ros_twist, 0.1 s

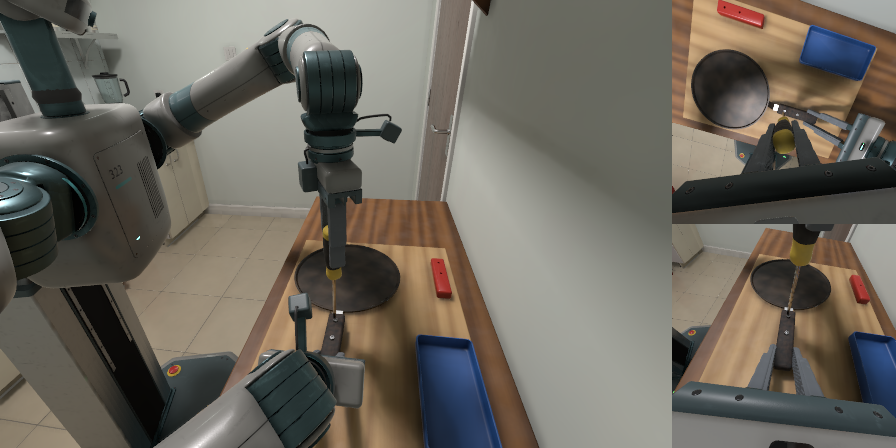R 473 -277 50, 19 68 -71, 96 -26 0, 29. L 496 -197 210, 0 2 -100, 17 -98 -2, 29. Base. Camera 455 -623 505, 9 87 -49, 99 -12 -2

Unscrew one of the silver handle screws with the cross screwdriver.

right_twist: {linear: {x: 0.000, y: 0.000, z: 0.000}, angular: {x: 0.00, y: 0.00, z: 0.00}}
right_gripper: {position: 0.000}
left_twist: {linear: {x: 0.001, y: 0.005, z: 0.001}, angular: {x: -0.02, y: 0.02, z: 1.75}}
left_gripper: {position: 0.000}
cmd_vel: {linear: {x: 0.000, y: 0.000}, angular: {z: 0.00}}
